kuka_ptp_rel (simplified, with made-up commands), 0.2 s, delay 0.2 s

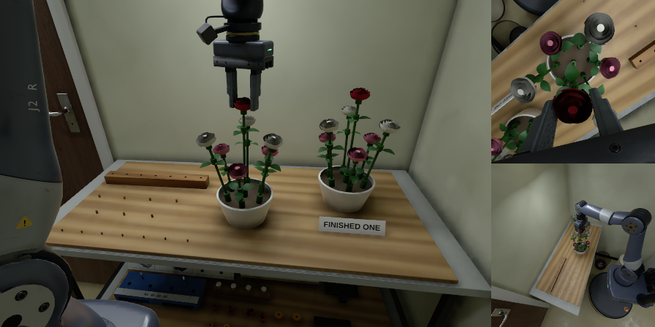R joints 33 27 68 1 86 -3, 454 -248 317, 0 3 -100, 50 87 3, 40. Torso joints 523. Base. Camera -108 -255 477, 88 1 -48, -1 -100 -4

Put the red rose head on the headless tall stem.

PTP_REL {A1 -0.04, A2 0.04, A3 -0.10, A4 -0.03, A5 0.06, A6 0.04}
GRIP(50.7)
